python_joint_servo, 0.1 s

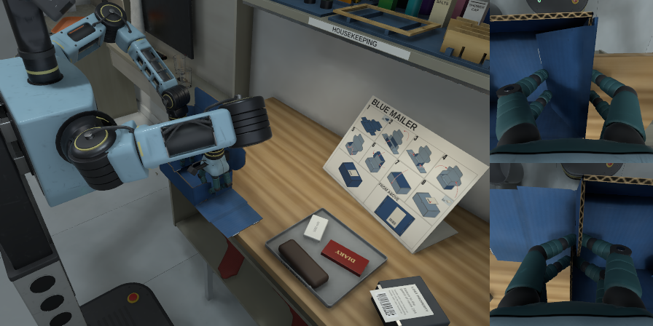R joints 104 26 -128 109 -89 57 164, 410 -102 888, 1 -2 -100, -8 100 -2, 0, tips 18 2 127, 19 15 127, -19 7 125, -19 -7 124. L joints 108 27 -132 111 -85 52 164, 407 106 894, 0 -2 -100, 3 100 -2, 54, tips 19 30 131, 19 -40 131, -19 -39 131, -19 33 132. Torso joints 746. Base. Camera -59 -806 1642, 51 61 -61, 79 -61 4
right.servo_j([1.816, 0.462, -2.241, 1.903, -1.551, 0.989, 2.859])
right.gripper.move(0.000)
right.move_thumb(0.018, 0.002, 0.127)
right.move_index(0.019, 0.015, 0.127)
right.move_middle(-0.019, 0.007, 0.125)
right.move_ring(-0.019, -0.007, 0.124)
left.servo_j([1.888, 0.469, -2.308, 1.929, -1.476, 0.908, 2.865])
left.gripper.move(0.054)
left.move_thumb(0.019, 0.030, 0.131)
left.move_index(0.019, -0.040, 0.131)
left.move_middle(-0.019, -0.039, 0.131)
left.move_ring(-0.019, 0.033, 0.132)
torso.move(0.746)
base.move(0.000, 0.000, 0.000)

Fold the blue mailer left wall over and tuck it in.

right.servo_j([1.807, 0.457, -2.249, 1.901, -1.563, 0.983, 2.866])
right.move_thumb(0.019, 0.014, 0.119)
right.move_index(0.019, -0.002, 0.119)
right.move_middle(-0.019, -0.006, 0.118)
right.move_ring(-0.019, 0.006, 0.117)
left.servo_j([1.844, 0.492, -2.299, 1.921, -1.522, 0.915, 2.867])
left.gripper.move(0.050)
left.move_thumb(0.019, 0.025, 0.131)
left.move_index(0.019, -0.041, 0.131)
left.move_ring(-0.019, 0.028, 0.131)
